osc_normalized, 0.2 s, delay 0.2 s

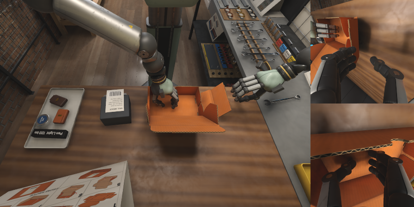R 474 -31 27, 19 29 -94, -2 96 29, 29, tips 0 -24 144, 23 23 147, 0 23 147, -23 23 147. L 510 255 122, 6 -62 -78, 13 78 -61, 33, tips 0 28 145, 23 -23 146, 0 -22 147, -23 -22 147. Base. Camera 823 -118 612, -52 4 -86, 6 100 2

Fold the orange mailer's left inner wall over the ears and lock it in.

[-0.001, -0.002, 0.000, 0.000, 0.000, 0.000, 0.31, 0.000, 0.000, 0.000, 0.000, 0.000, 0.000, 0.000, 0.000, 0.000, 0.000, 0.000, 0.000, -0.001, -0.018, -0.083, -0.088, -0.002, -0.007, 0.53, 0.000, 0.000, 0.000, 0.000, 0.000, 0.000, 0.000, 0.000, 0.000, 0.000, 0.000, 0.000, 0.000, 0.000, 0.000]
